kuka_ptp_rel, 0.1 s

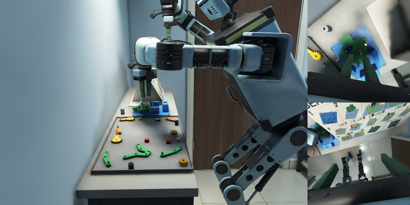R joints 158 40 -87 108 -54 105 -107, 398 -170 1145, 0 0 -100, 0 -100 0, 110. L joints 124 18 -90 93 93 -90 31, 510 40 906, 0 0 -100, -68 -73 0, 27. Torso joints 358. Base. Camera 406 1185 1181, 6 -96 -27, -100 -5 -3

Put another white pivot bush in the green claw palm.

R: PTP_REL {A1 -0.01, A2 0.20, A3 0.02, A4 0.10, A5 -0.01, A6 0.01, A7 -0.07}
L: PTP_REL {A1 -0.03, A2 3.58, A3 0.52, A4 1.72, A5 -0.01, A6 -0.67, A7 -1.83}
